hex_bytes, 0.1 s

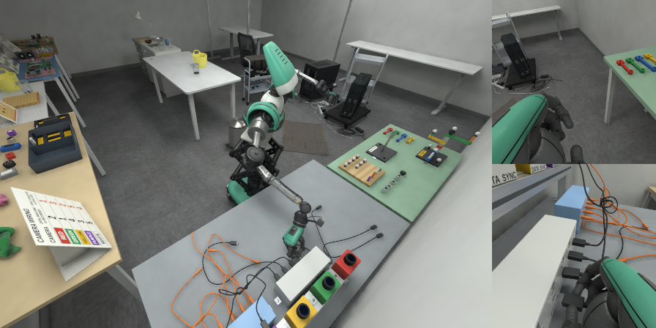R 254 925 403, 26 87 -43, -85 0 -52, 6, tips 18 32 107, 18 60 109, 6 45 63, -10 43 56, -22 42 51. L 727 758 1534, 33 88 -35, -74 0 -67, 14, tips 17 -27 107, 17 -68 108, 6 -43 74, -10 -40 66, -21 -39 59. Base. Camera 1748, 2 68 74, 100 -2 0

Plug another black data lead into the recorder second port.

80C7EF7F77FB8277FDFFF800800800800800800800800800800800800800800800800800800800800800DC0800800800800800800800800800800800800800800800800800800
